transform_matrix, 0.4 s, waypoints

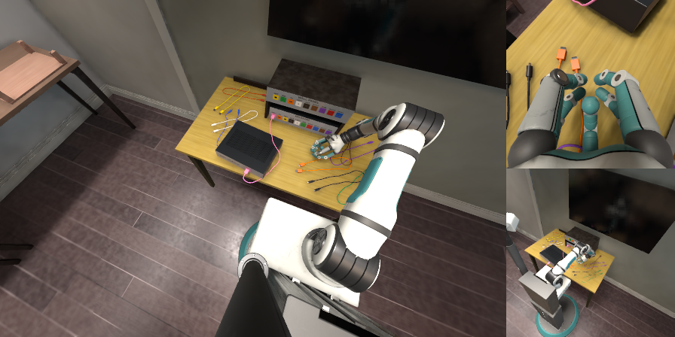R 569 64 820, -38 61 -70, 80 -17 -58, 24, tips 0 -23 147, 22 -7 147, 10 14 146, 12 -17 93, -16 -5 147. Base. Camera 0 208 1637, 39 16 -91, 37 -93 0
matrix: 0.473 0.796 -0.378 0.569 0.774 -0.169 0.611 0.064 0.422 -0.581 -0.696 0.820; gripper: 0.024; thumb: 0.000 -0.023 0.147; index: 0.022 -0.007 0.147; middle: 0.010 0.014 0.146; ring: 0.012 -0.017 0.093; little: -0.016 -0.005 0.147
base: 0.000 0.000 0.000

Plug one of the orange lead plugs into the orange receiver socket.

matrix: 0.467 0.797 -0.383 0.568 0.779 -0.165 0.605 0.062 0.419 -0.581 -0.698 0.813; thumb: 0.000 -0.022 0.147; ring: 0.012 -0.017 0.094; little: -0.015 -0.005 0.147
